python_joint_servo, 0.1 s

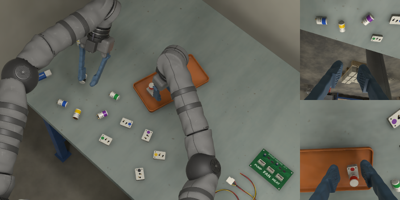R joints 70 1 -54 53 95 -122 23, 666 -3 918, 5 8 -100, -87 49 0, 39. L joints 100 18 -116 45 -117 153 -46, 562 226 1028, -59 1 -81, -10 -99 6, 27. Camera -64 -191 2473, 40 13 -91, 37 -93 3
right.servo_j([1.220, 0.010, -0.942, 0.926, 1.660, -2.128, 0.399])
right.gripper.move(0.039)
left.servo_j([1.752, 0.314, -2.020, 0.792, -2.049, 2.675, -0.802])
left.gripper.move(0.027)

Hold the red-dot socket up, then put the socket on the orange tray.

right.servo_j([1.232, 0.042, -0.936, 0.982, 1.733, -2.205, 0.462])
